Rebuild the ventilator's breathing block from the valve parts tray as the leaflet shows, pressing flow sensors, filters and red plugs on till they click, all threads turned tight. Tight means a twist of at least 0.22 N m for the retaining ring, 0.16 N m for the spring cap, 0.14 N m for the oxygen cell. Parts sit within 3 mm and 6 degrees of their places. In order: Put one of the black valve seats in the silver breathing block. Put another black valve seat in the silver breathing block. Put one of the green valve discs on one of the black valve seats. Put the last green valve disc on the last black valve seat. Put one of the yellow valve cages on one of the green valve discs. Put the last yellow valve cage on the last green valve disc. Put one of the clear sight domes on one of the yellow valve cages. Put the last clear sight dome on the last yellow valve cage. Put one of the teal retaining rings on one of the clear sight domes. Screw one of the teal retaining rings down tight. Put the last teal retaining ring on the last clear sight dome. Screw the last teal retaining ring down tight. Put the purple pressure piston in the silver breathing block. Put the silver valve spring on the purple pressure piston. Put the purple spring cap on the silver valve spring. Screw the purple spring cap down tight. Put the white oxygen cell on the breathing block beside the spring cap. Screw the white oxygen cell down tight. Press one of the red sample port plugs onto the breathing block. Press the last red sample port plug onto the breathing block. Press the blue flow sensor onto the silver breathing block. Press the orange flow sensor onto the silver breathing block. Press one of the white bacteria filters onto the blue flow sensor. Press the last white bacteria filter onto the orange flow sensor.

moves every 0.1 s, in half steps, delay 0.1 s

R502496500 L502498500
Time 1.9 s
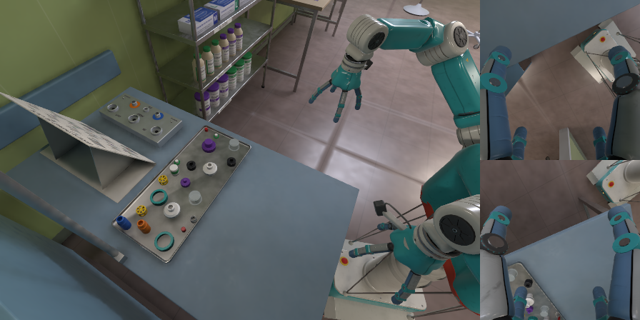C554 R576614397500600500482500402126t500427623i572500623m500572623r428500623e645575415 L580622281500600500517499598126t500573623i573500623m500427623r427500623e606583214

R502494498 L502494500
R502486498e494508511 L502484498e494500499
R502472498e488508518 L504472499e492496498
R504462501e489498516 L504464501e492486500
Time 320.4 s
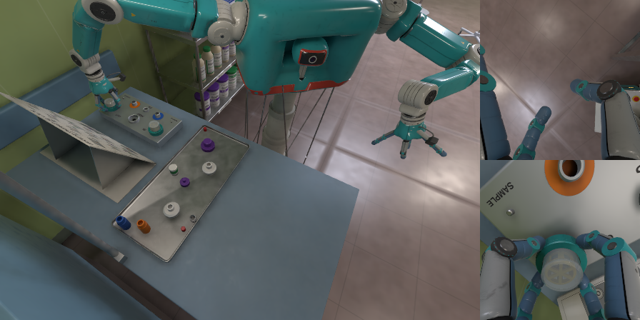C554 R364662445500600500449500414050t500469623i533500623m500533623r469500623e410557426 L641642371533592479441503419035t500525624i596500608m500476623r404500608e685592421

R500500498500602498500i476505491m503476491r521505492
R500498498500602498500t500513495i477503491m502477491r520503492
R500498498500600498500t500506498i488502497m501489497r510502497
R500500498500600498500t500499500i500500501m500500501r501500500
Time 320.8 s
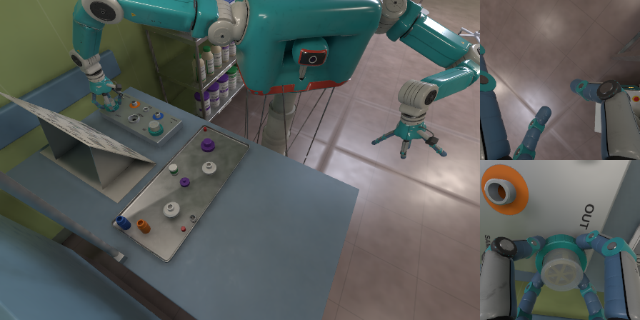C554 R364662445500600500404500472050t500469623i532500623m500533622r469500623e410556426 L641642371533592479441503419035t500525624i596500608m500476623r404500608e685592421

R500498500500576498500t500499500i502500500m500502500r499500500
R500500500500536498500i501500500m500501500r501500500
R500500500500484500500t500499500i501500500m500501500r500500499
R500498500500432502500t500497500i503500500m500503500r498500500
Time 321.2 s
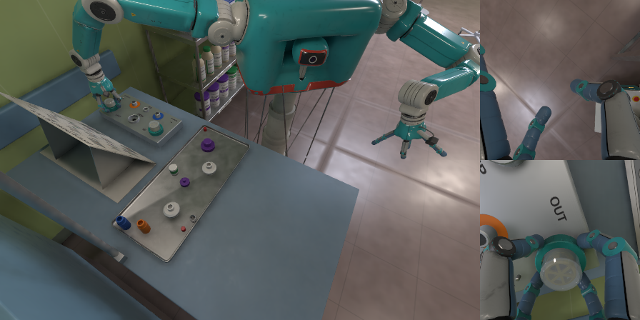C554 R364662445500600500401500514054t500467623i534500623m500535623r467500623e410557426 L641642371533592479441503419035t500525624i596500608m500476623r404500608e685592421

R500498500498400502500t500494500i505500500m500506500r494500500
R498498500498392500500i504500500m500505500r494500500
R498498502500392500500m500502500r496500500
R498498502500392502500
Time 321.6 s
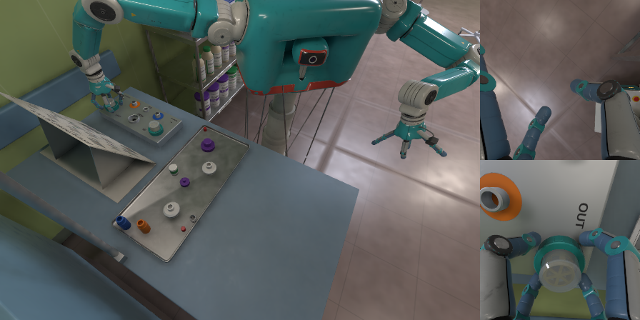C554 R364662444501600500416500445064t500462623i538500623m500540623r462500623e410557426 L641642371533592480441503419035t500525624i596500608m500476623r404500608e685592421

R500498502498392502500m500499500
R500498502498392502500
R500498500498392502500
R500498500498392502500
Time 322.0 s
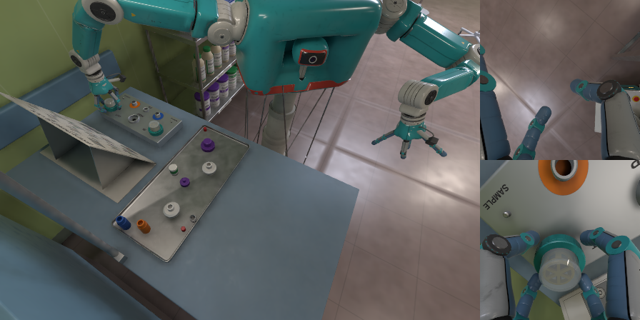C554 R364662445500600500481500402064t500461623i538500623m500539623r461500623e410557426 L641642371533592479441503419035t500525624i596500608m500476623r404500608e685592421

R500498500498390502500
R500498500500390502500
R500498502500392502500
R500498502500392502500
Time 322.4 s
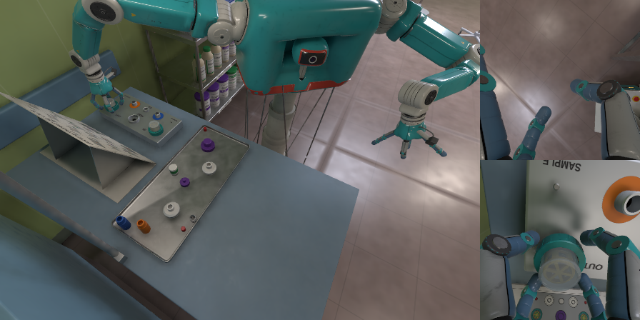C554 R364662444500600500558500419064t500461623i538500623m500539623r461500623e410557426 L641642371533592479441503419035t500525624i596500608m500476623r404500608e685592421

R500498500498392500500
R500498500498392500500
R500498502498392502500
R500498502498392502500
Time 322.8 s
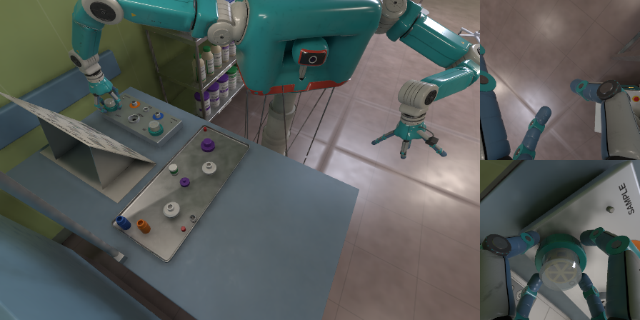C554 R363662444501600500599499486064t500461623i538500623m500539623r461500623e410557426 L641642371533592479441503419035t500525624i596500608m500476623r404500608e685592421

R500498500498392502500
R500498500498390502500
R500498500500392502500
R500498500500392502500
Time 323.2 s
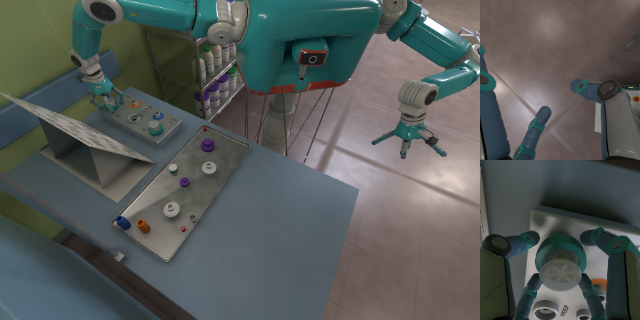C554 R364662445500600500579500562064t500461623i538500623m500539623r461500623e410557426 L641642371533592479441503419035t500525624i596500608m500476623r404500608e685592421

R500498502498392502500
R500498502498392502500
R500498502498392502500
R500498500498392500500t500501500i499500500r501500500
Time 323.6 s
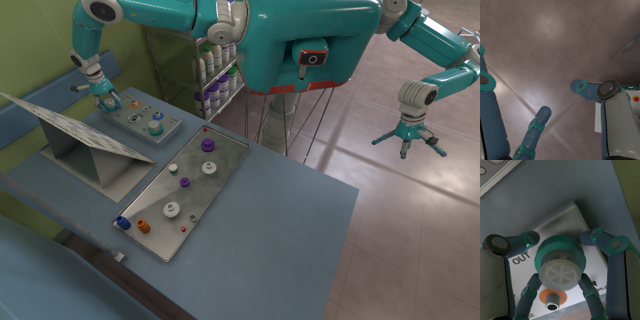C554 R363662445500600500510500600064t500461623i538500623m500539623r461500623e410557426 L641642371533592479441503419035t500525624i596500608m500476623r404500608e685592421

R500498500498392500500t500505500i495500500m500495500r505500500
R500498500498392502500
R500498502500420502500t500505500i495500500m500495500r505500500
R500498502500464500500t500505500i494500500m500495500r505500500
